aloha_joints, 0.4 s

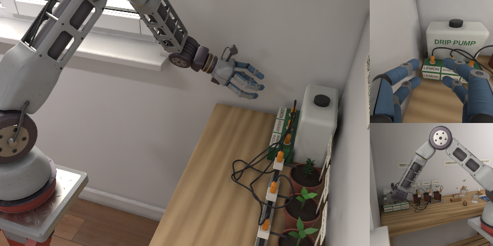R joints 28 44 104 -111 50 -121, 803 -487 156, 17 -90 -40, -98 -18 -2, 40, tips 18 -28 147, 18 28 147, -18 28 147, -18 -28 146. Torso joints 434. Base. Camera -199 -598 809, 73 25 -63, 33 -95 0
[0.490, 0.761, 1.820, -1.936, 0.873, -2.119, 0.32, 0.018, -0.028, 0.147, 0.018, 0.028, 0.147, -0.018, 0.028, 0.147, -0.018, -0.028, 0.146, 0.434, 0.000, 0.000, 0.000]

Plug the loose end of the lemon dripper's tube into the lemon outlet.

[0.485, 0.740, 1.819, -1.886, 0.853, -2.165, 0.32, 0.018, -0.028, 0.147, 0.018, 0.028, 0.147, -0.018, 0.028, 0.146, -0.018, -0.028, 0.146, 0.434, 0.000, 0.000, 0.000]
